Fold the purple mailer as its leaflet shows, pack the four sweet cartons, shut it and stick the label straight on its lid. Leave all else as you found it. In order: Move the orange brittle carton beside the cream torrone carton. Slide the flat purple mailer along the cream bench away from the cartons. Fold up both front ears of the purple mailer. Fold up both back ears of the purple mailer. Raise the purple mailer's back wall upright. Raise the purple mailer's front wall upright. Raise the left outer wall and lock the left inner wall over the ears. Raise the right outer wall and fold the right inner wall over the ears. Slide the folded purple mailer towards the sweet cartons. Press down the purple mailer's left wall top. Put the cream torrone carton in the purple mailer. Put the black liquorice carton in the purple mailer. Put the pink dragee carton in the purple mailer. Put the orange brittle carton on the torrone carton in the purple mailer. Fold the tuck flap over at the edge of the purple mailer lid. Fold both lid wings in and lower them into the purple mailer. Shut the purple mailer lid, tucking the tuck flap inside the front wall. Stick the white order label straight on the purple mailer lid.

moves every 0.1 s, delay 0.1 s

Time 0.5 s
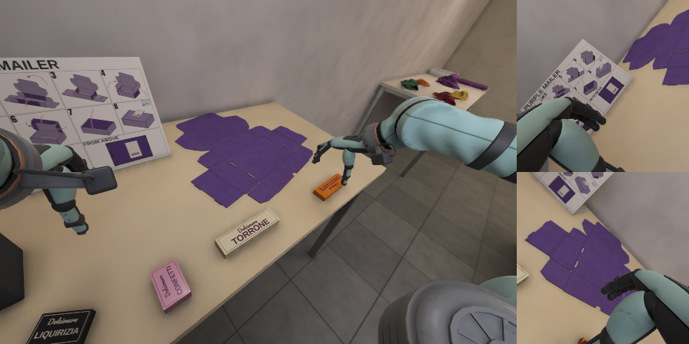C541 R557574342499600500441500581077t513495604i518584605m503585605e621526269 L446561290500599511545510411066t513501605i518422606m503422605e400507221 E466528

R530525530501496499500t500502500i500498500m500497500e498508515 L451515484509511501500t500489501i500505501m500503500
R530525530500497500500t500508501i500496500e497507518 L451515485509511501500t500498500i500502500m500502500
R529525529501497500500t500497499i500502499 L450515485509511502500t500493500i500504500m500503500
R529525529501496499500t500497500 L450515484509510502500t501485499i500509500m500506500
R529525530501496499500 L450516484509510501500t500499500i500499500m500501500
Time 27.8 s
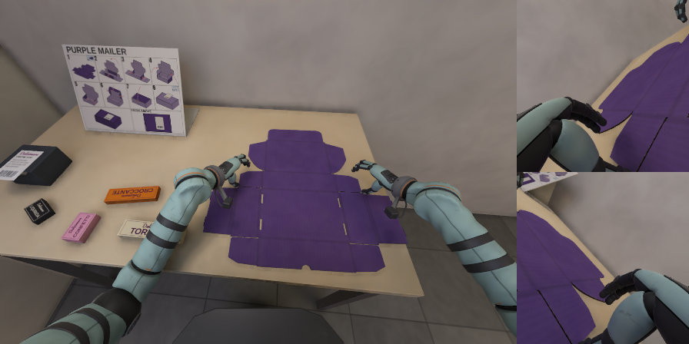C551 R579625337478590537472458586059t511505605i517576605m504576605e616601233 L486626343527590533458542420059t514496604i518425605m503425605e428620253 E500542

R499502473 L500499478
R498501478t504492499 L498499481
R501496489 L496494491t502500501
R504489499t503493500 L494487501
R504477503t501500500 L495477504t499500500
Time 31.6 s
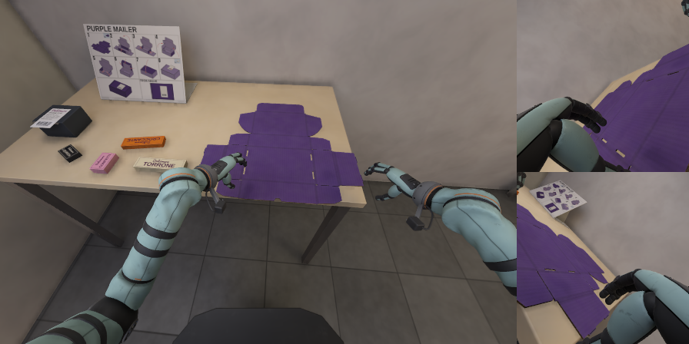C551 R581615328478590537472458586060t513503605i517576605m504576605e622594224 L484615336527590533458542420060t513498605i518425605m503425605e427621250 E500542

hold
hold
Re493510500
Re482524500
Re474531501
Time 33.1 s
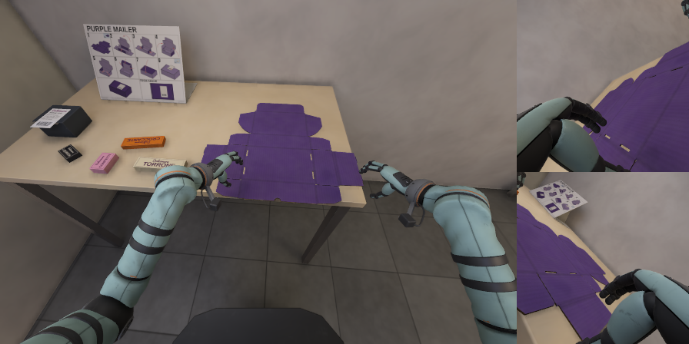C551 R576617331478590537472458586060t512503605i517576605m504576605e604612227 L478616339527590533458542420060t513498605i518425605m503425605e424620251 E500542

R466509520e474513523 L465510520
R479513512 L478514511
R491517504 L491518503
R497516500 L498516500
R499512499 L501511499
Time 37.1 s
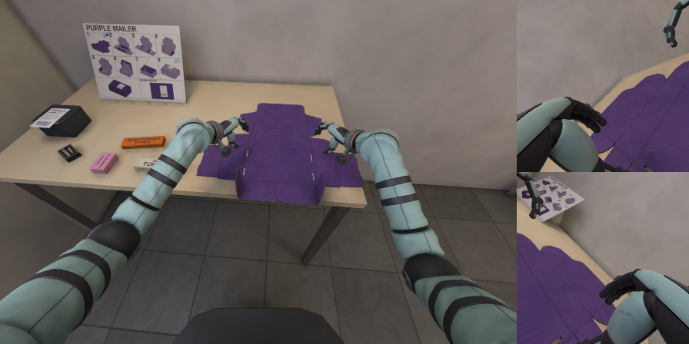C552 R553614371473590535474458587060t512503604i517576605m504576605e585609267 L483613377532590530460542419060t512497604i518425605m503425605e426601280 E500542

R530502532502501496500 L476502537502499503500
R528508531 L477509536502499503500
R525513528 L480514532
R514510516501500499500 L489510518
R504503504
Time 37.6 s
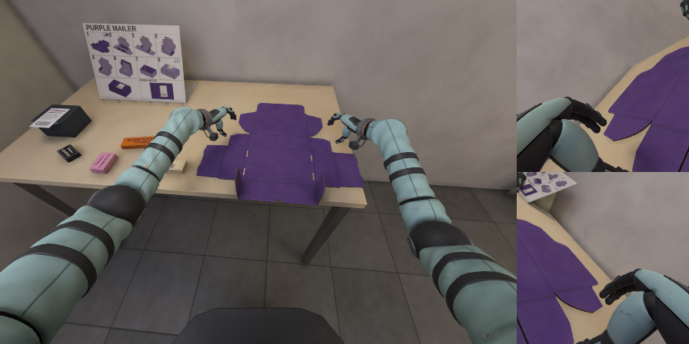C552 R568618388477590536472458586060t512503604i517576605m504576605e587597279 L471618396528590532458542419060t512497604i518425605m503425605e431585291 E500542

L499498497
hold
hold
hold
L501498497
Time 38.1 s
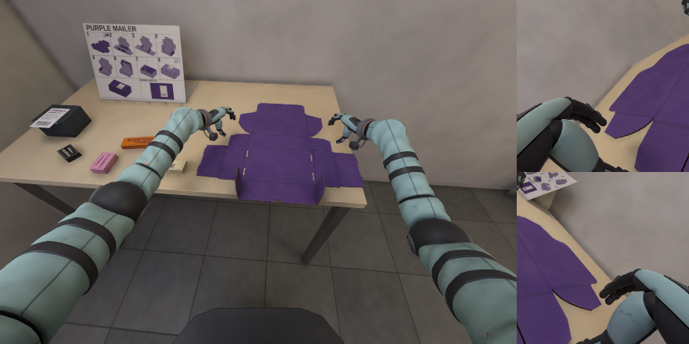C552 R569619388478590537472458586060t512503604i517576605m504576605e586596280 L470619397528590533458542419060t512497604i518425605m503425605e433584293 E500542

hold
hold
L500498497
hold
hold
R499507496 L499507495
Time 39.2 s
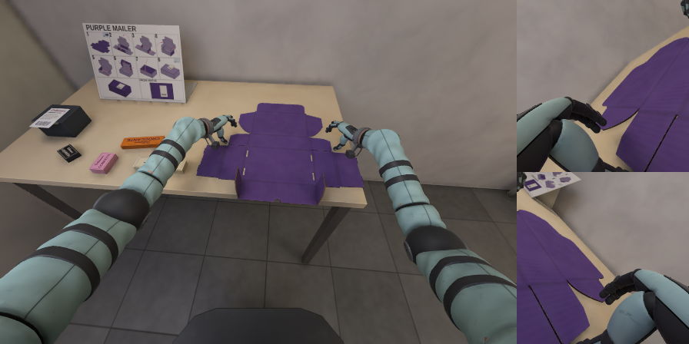C552 R567625386478590537472458586060t512504604i517576605m504576605e585599277 L471626394528590533458542419060t512497604i518425605m503425605e433588291 E500542

R492500480 L502500478
R495500470e504520475 L499499467t501501500
R495500465 L497499462
R495500464t502496501 L496499463t502503500
R496500467 L496499466t503503500
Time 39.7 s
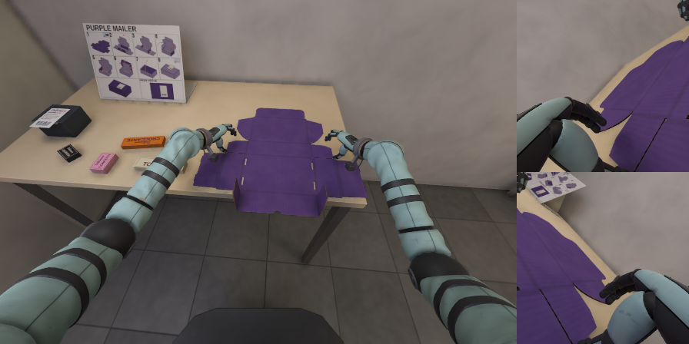C552 R564626373478590537472458586058t511505604i517576605m504576605e588607267 L471626380527590533458542419058t511496604i518425605m503425605e424599281 E500542

R497500472t503496500 L498499470
R497500476t503495500 L498500475
R498500481t503495499 L498499481
R502498491 L496497492t502502501
R506495502t502495499 L494495504
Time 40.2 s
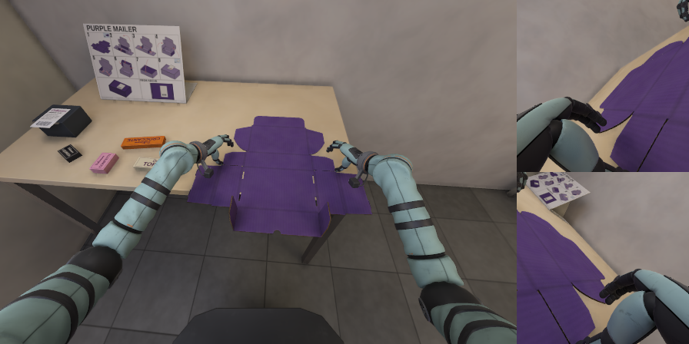C552 R563625361478590537472458586059t512504605i517576605m504576605e591613255 L470626368527590533458542419060t512497604i518425605m503425605e417608269 E500542

R506497509 L495496511t500500501
R505501511t499501500 L498501511t499498500
R502504507 L500504506
R500506502t498503501 L500505501
R499506500 L500506500t499500499
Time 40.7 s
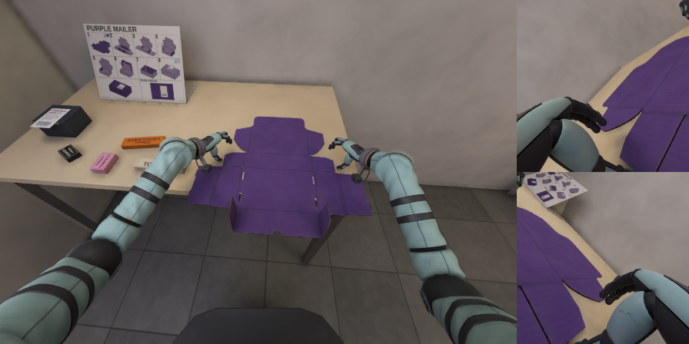C551 R566625364478590537472458586062t514502604i517576605m504576605e592611258 L468626372528590533458542419059t513497605i518425605m503425605e418605273 E500542

R499506501t498502500
Rt498501500
hold
L501504502t499502500
R496503503t498498500 L504502501t499502500
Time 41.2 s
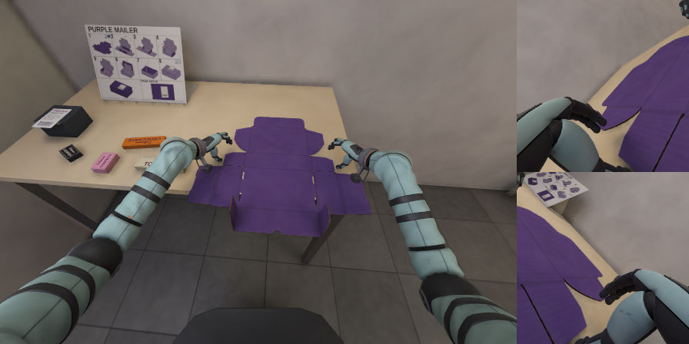C551 R566626365478590536472458586058t513505605i517576605m504576605e591611260 L468626373528591532458541419059t513496604i518425605m503425605e418605274 E500542

R492502504 L507501501
R491502503t499497500 L508501501t500502501
R493501501 L507500500501499499500
R494499500t502497500 L505498499
R495497500500500501500t504498500 L504495499500500498500t503501500
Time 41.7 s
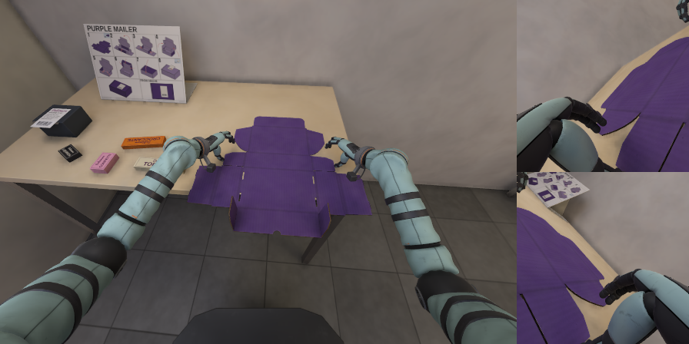C551 R563625366478591536471459586059t509504604i517576605m504576605e590611260 L471625372527591532459541419061t510498604i518425605m503425605e420605274 E500542

R495491500500500503500t505498500 L504490499500500497500t504500500
R495485499500500504500 L504484498499500497500
R493481498499500504500t508502501e497498506 L506480497498500496500t507496501
R490478499499500505500t509503501e495497508 L509478497498499495500t509495501
R485477501499500506500t511504501e494497510 L515478498498499494500t511494501
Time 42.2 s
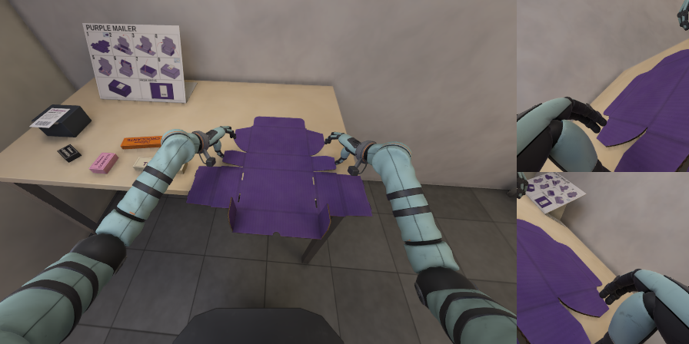C552 R561619365474590535473459587064t506499603i517576605m504576605e590610261 L473619371531590530460541418064t506502603i518425605m503425605e419604274 E500542

R480479501498500507500t513506501e491497511 L521480498497500494500t513493501
R475485502497500507500t515507502 L525486498497500493500t516492502
R470491504498501508500t519507502 L529491499497499492500t519492502
R468500505498501508500t521507502 L532501500496499492500t520491501
R467510506498501508500t522507501 L532511501496499493500t520493501
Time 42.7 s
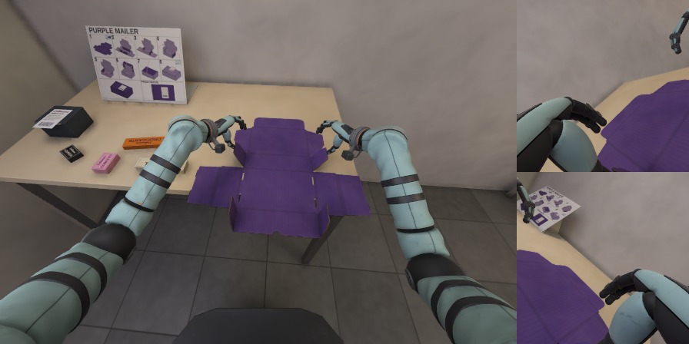C551 R550608368464588531477460588060t506504604i517576605m504576605e586608269 L484608372540588525464541416057t511494604i518425605m503425605e424602281 E500542

R469518507498501508500t513500500 L529516502497499493500t508501500
R472514504499501508500t505496499 L526512500498499493500t503503500
R476512499499501507500t502496500 L523512495498499493500t499503500
R480515497499500507500t499496500 L520515494498500493500t496504500e508501500
R484521498499500507500t497496500 L515521496498500494500t494504500e504499501
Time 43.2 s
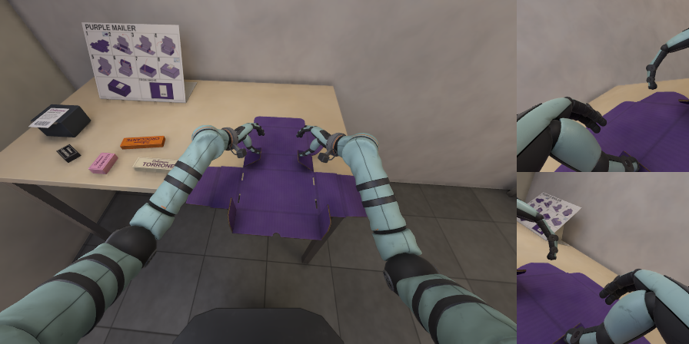C552 R535616368453584527483462591057t526506604i517576605m504576605e577611267 L499616370551584519470539413055t524493604i518425605m503425605e434604278 E500542

R488524501498500506500t495497500 L510524499497500494500t494504500
R494515501t494497500 L505515500t495504500
R500502499t493498500 L500502499500500500500t494503500
R508487493503500493500t492498500 L491487494504500507500t493503500
R515473486505500486500t490498500 L482473488507500513500t492503500
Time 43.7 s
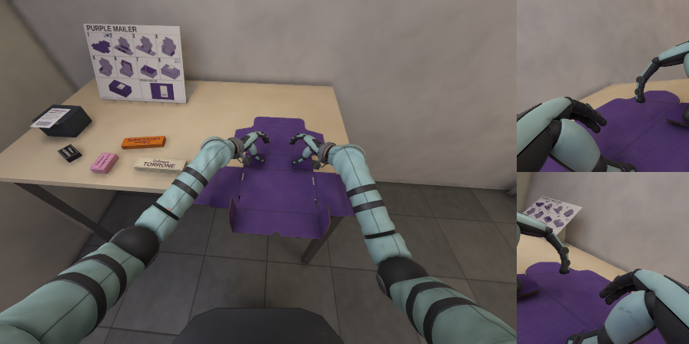C552 R531623368449582525485462591060t520503605i517576605m504576605e573613266 L503623370555582517471538412059t517496605i518425605m503425605e436604279 E500542

R513471471506500485500t491499499e510507485 L482471473508500514500t494502499
R507478460505500487500t494500500 L486478463508500512500t497500500
R502488471503500492500t498501500 L492487473505500507500t500499500
R500495490t501501500 Lt502499500
Rt502501500 L500500499t502499500
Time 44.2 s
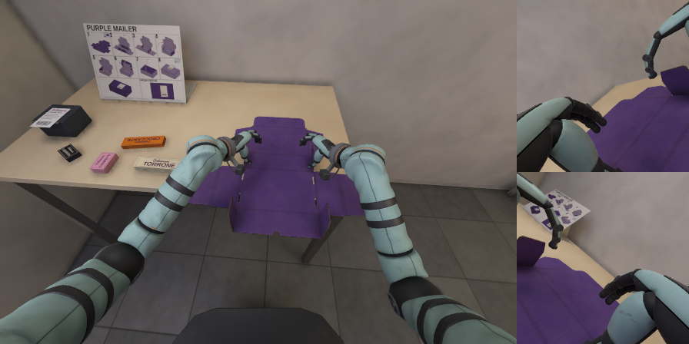C551 R536613355467588533477458588061t511502604i517576605m504576605e578616259 L495612358538588528464542417061t511498604i518425605m503425605e428609272 E500542

hold
hold
hold
R500497497 L499497498
hold
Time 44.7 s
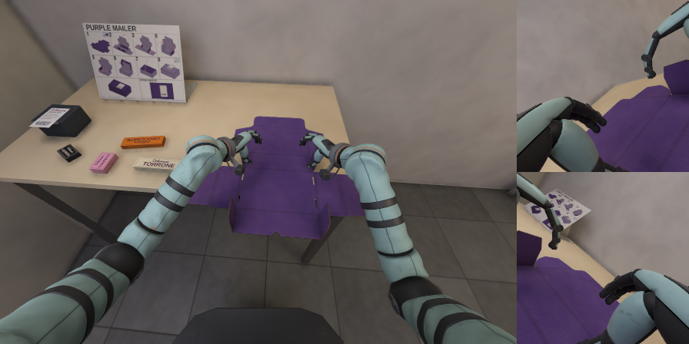C552 R536613355467589532476459588060t512503604i517576605m504576605e578616258 L495613358538588527464542417060t512497604i518425605m503425605e428609271 E500542

hold
R499499499
hold
hold
R510486491500499499500t500506500i500493500m500494500 L505499485504506502500t500495500i500505500m500505500
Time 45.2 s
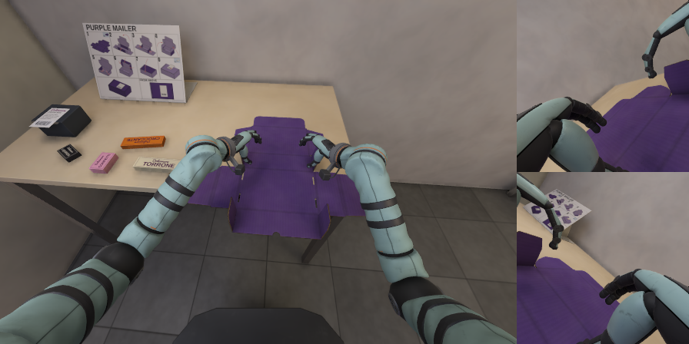C552 R536613355467589532476459588060t512503604i517576605m504576605e578616258 L495613358538588527464542417060t512497604i518425605m503425605e428609271 E500542

R519475486500497498500t500512500i500487500m500489500 L510501472508513504500t501489500i500508500m500504500
R516480491499492497500t500513500i500487500m500488500 L512502468509515504500t500498500i500503500m500502500
R508491499498487495500t500512500i500493500m500489500 L513502468509515503500t500495500i500504500m500502500
R503497503498484494500t500503500i500496500m500495500 L512502469509515503500t500501500i500499500m500501500
R502498504497484494500t500502500i500497500m500496500 L511502469509516503500
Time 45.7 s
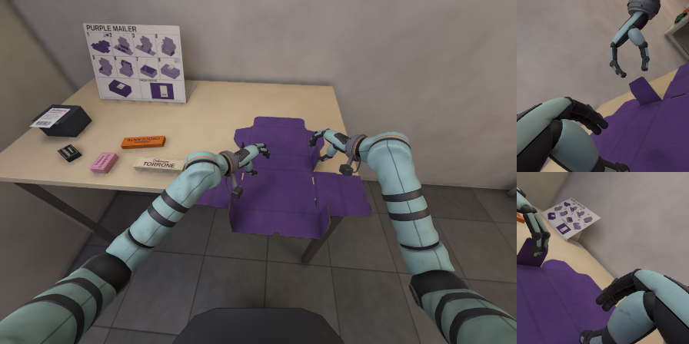C552 R543606352468591526461462584034t512516604i517563605m504562605e587611261 L501614344539586531443550434049t513491604i518431605m504429605e422611267 E500542

R502497505497484494500t500499500i501500500m500499500 L512501469509516504500
R502498504498484494500t501505499i500498500m500498499 L512501469509516504500t500501500
R501498504498484494500t501500500i500501500m500499500 L513502470509516503500
R501498504498484494500t500504500i500497500m500498500 L513501470509515503500e491496500
R501498504498484494500t500500501i500499500m499500500 L513500470509515503500e493495501
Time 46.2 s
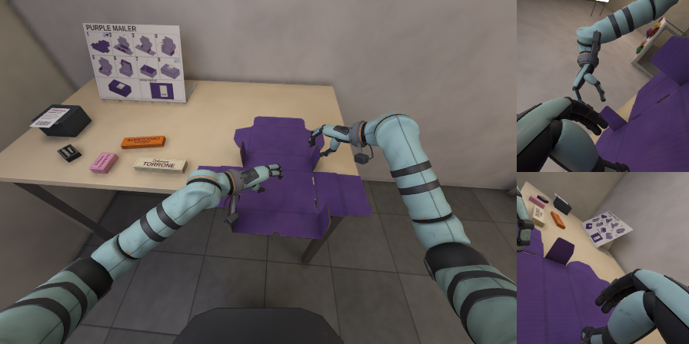C552 R544606354473596512433472569029t513518604i517561605m504560605e593601270 L508615327543583535424554463050t513492605i518430605m504429605e414610264 E500542

R501498504497484494500t500503500i500498500m500499500 L513501470509516504500e493493505
R501498504497484494500t500499500i500500501m500501500 L513501470509516504500
R501498504498484494500t500499500 L513500471508515503500
R501498504498484493500t500499500 L513500471508515504500
R501498504498484493500 L514501470508515504500
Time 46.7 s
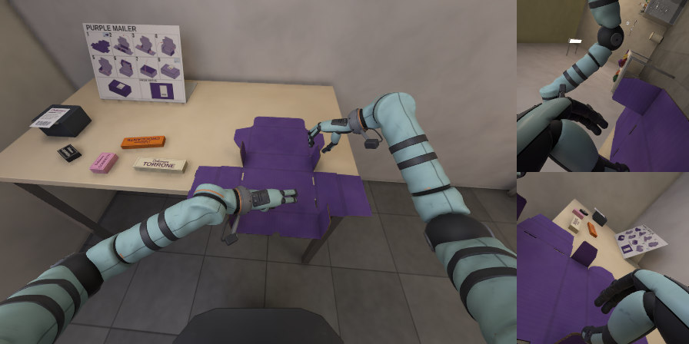C552 R545606356482598501412484545028t513519605i518560606m504560605e592591280 L516616312547581536414552496050t513492605i518430605m504429605e411607266 E500542

R501498503498484494500i500500499 L515505467506511502500
R501498503498484494500 L516509462504507501500
R501498503498484493500 L517513459
R500500503498485494500 L517517460
R500507501498489496500 L514523474
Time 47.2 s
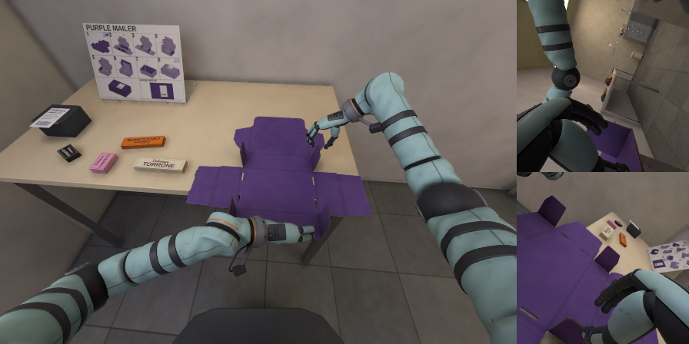C552 R546606359495600493401496516028t513519604i518559605m504560605e586580290 L525622292549579536413548513050t513492605i518430605m504429605e415612261 E500542

R500514500499494497500 L511528490e510510487
R500520500 L509531500e508505495
R499522500 L508529505e507501502
R500514499 L505518509e505497509
L502506511e503494513
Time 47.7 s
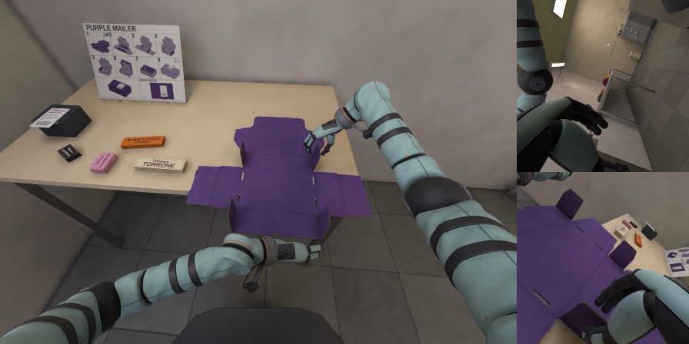C552 R546616359499600491400500508028t513519604i518559605m504560605e580579293 L531638289549579536413548512050t513492605i518430605m504429605e420617254 E500542

L501500507e501495510
Le501498505
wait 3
L499499499
R499499499
R499499500
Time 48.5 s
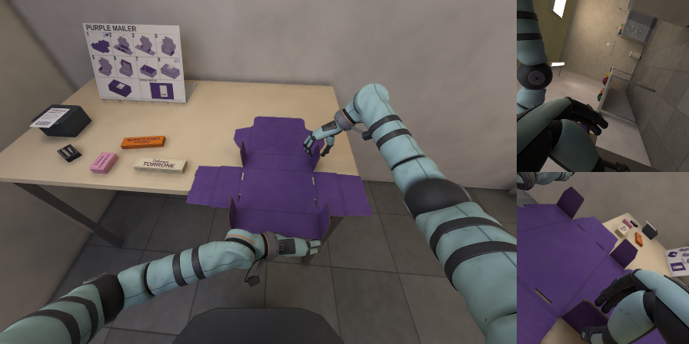C552 R547616359499600491400500508028t513519604i518559605m504560605e580580293 L531639292549579536413548512050t513492605i518430605m504429605e421616257 E500542

hold
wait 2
R500498498t500505500i500496500m500495500
hold
Rt500505500m500495500
Rt500504500i500496500m500495500
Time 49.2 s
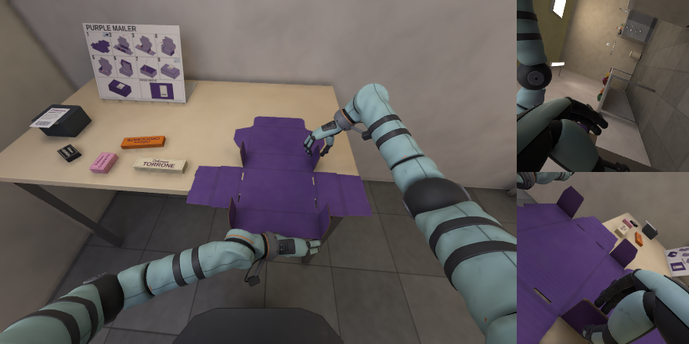C552 R547617360499600491400500508022t513522605i518557605m504557605e580580293 L531639292549579536413548512050t513492605i518430605m504429605e421616257 E500542

Rt500504500i500496500m500495500
Rt500504500i500496500m500495500
Rt500504500i500496500m500495500
Rt500504500i500496500m500495500
Rt499505500i500496500m500495500
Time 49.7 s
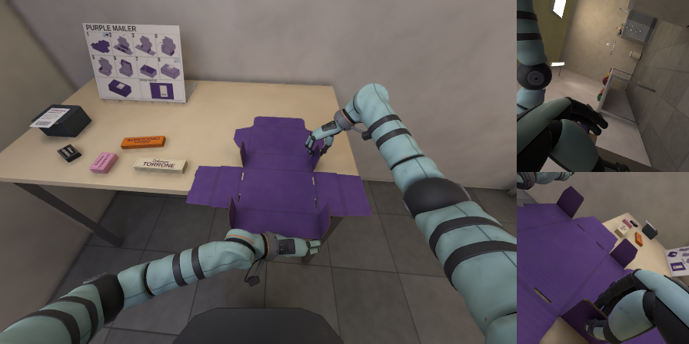C552 R547617360499600491400500508010t513528605i518552605m504550605e580580293 L531639292549579536413548512050t513492605i518430605m504429605e421616257 E500542

Rt499505500i500496500m500495500
Rt500505500i500496500m500495500
Rt500501500i500495500m500498500
Ri500495500m500500499
Rt501508498i500497499m500496498
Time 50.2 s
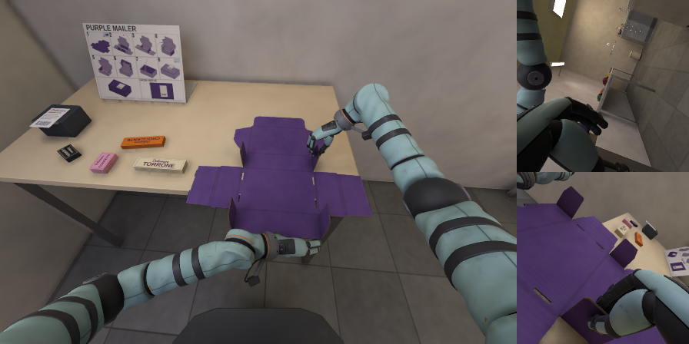C552 R547617360499600491400500508001t513532605i518546605m504545606e580580293 L531639292549579536413548512050t513492605i518430605m504429605e421616257 E500542

Rt502520492i499491495m500492496
Rt504530485i499485491m501489495
R499498496504499499500t504532482i499482489m501488493
R498496492511499497500i499482490 L500498500
R497495488516500496500t504530483m499487493 L500498500
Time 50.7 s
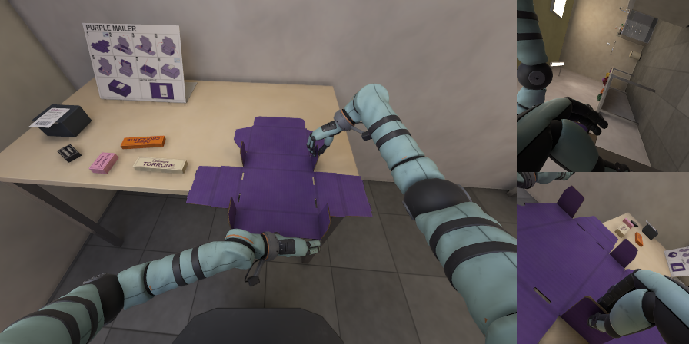C552 R547617359500600493400500508000t513534604i516544604m505544606e581581292 L531639292549579536413548512050t513492605i518430605m504429605e421616257 E500542

R497495486517500497500e514525478 L500499501
R496496486517500497500i499483491m501488493
R496498487517500496500 L499498501500500500500
R496499487516499496500 Lm498500500
R497500486515499497500
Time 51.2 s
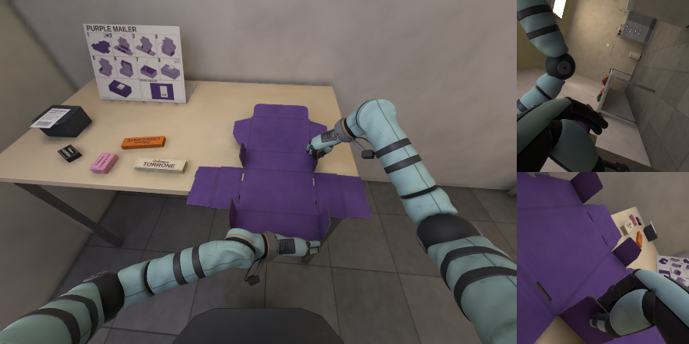C552 R545615355507596526401505509000t512534604i517544604m505544606e590594280 L531639292549579535413548513050t513492605i518430605m505429605e421616258 E500542

R497501485512500498500
R498502484507499499500 Lm497501500
R498503484503499500500
R498504485501499501500
R498506485499498501500 L500499502m497502500
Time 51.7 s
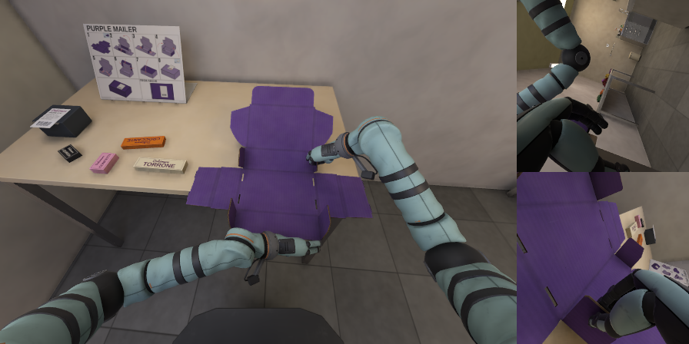C552 R544615348510589544401507509000t512534604i517544604m506544605e593602270 L531639292550579535413548514050t513492605i518430605m504429605e420615259 E500542

R499508486499498501500
R499510486 Lm497502500
R499511488498499501500
R500512489498498501500e498509490
R501514490
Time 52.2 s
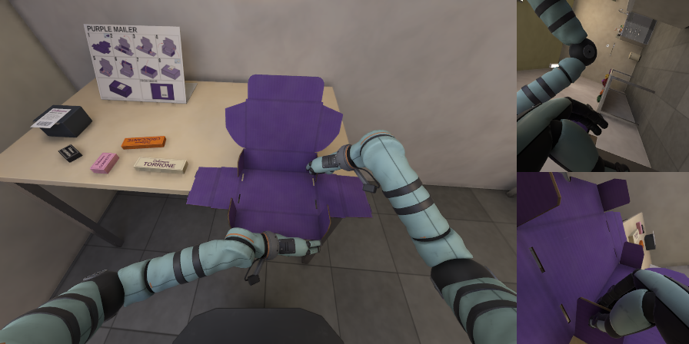C551 R544619341507589545400505507000t512534604i517544604m506543604e596605265 L532639293550579535413548514050t513492605i518430605m504429605e421615260 E500542

R501514493 Lm497501500
R501514496499499500500
R500511498 Lm498501500
R500507499
R500505500498500500500t506530483m499489495
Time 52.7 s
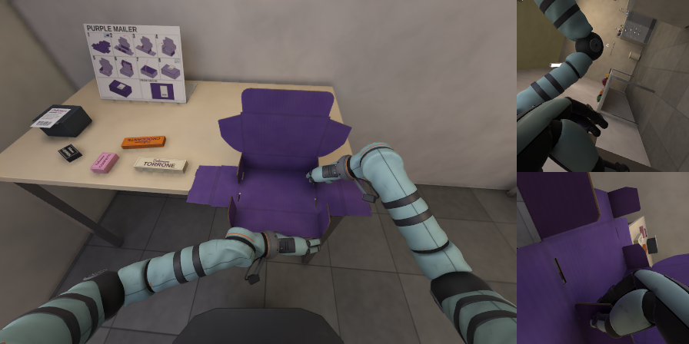C551 R544624338505589545400504505000t512534604i517544604m506543604e595608260 L531639293550579535413548513049t513492605i518430605m502430605e421615260 E500542

hold
Lm500500501
Rt507530483i500482490m503492497 L499494502m501500500
L499487504
L499481506
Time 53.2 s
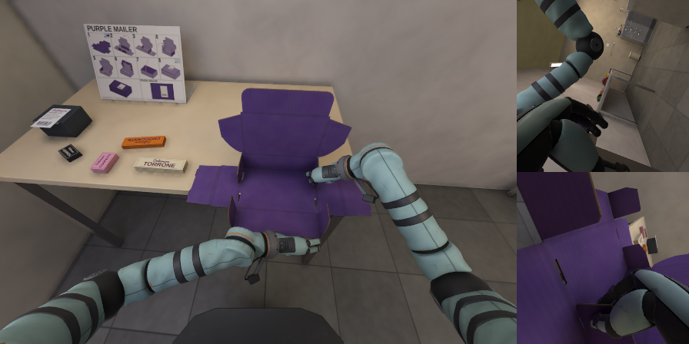C551 R544624338505589545400504505000t511534604i516544604m502543604e595608260 L531638293549579535413548513049t513492605i518430605m502430606e421615260 E500542

Rm501490495 L500476508m499499500
L501475512
L501476517m498498500
L501479521
L502481523m497498500e505488518
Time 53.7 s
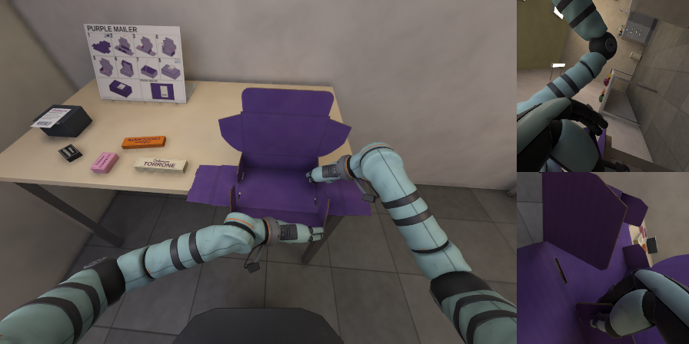C551 R544624338505589545400504505000t512535604i517544605m504544605e595608260 L532627298549579535413548514049t513492605i518430605m505430605e421612266 E500542

L503486525e505488518
L503490527e505485519
R500504499502500500500 L502494522m498500500
R500505498508500499500 L501496511
R500505497513500498500
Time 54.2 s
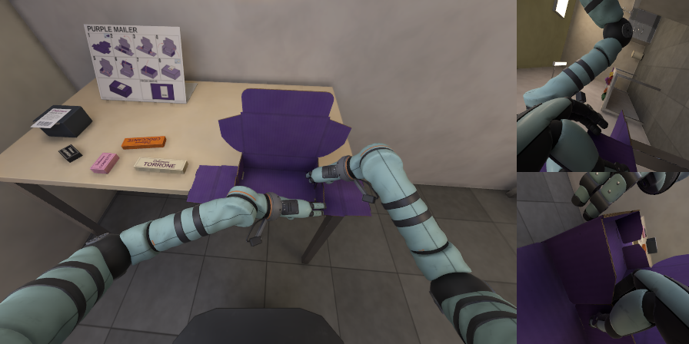C551 R544624338505588547400503505000t512535604i517544605m504544605e595609259 L533621310550579535413548513050t513492605i518430605m503429605e423605276 E500542

R500505496514500498500
R500505496514500499500
R500505497514500499500e489515476
R500505496515500498500e488514476 Lm498500501
R500504496515500498500e490512476
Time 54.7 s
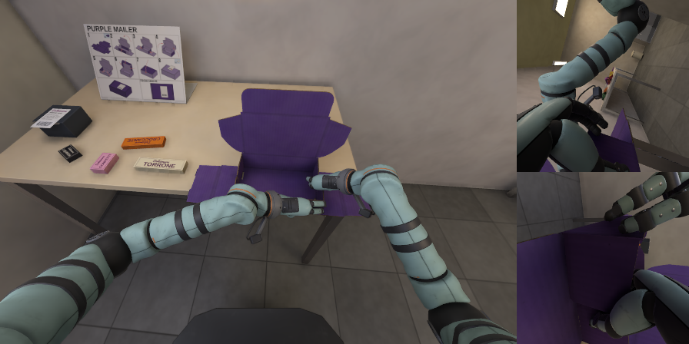C551 R544625338507572569400504506000t511535604i517544604m504544606e592616247 L533621310549580535413548513050t513492605i518430605m503429605e423604276 E500542

R500504497511500498500t508530483m500488494e493508482
R500503497505500499500e496504491
hold
R500504498 Lm498500500
Rm500487492
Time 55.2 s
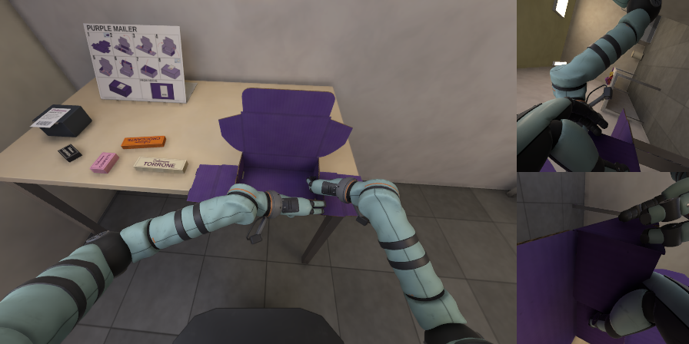C552 R544624337509561579400504507000t512535604i517544604m505544606e589619240 L533621310550579535413548513050t513492605i518430605m503429606e423604276 E500542

L495498494500495501500
Rm500488493 L485497482499488502500
Rm502491495 L477494475497483503500m500500499
L473491476496482505500m502500499
Rm500488493 L469484483495484507500m502500500
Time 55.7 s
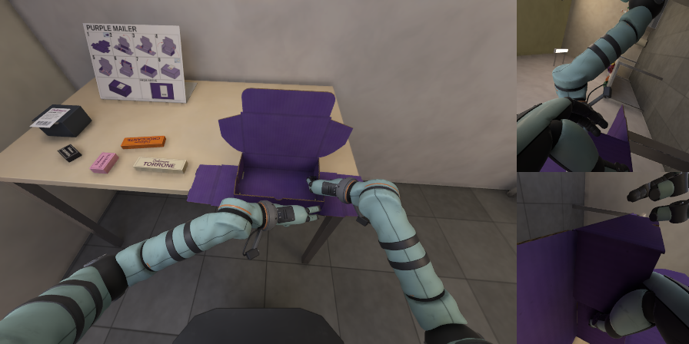C552 R544624337508561579400505507000t512535604i517544604m504544606e589619240 L527620304542582540411546499050t513492605i518430605m502429606e422613263 E500542

L464476493493486509500
L461472499491487510500e495494508
L459471500490488510500e494489516
L457477501492490506500e482489508
L454488502495493497500e465493486
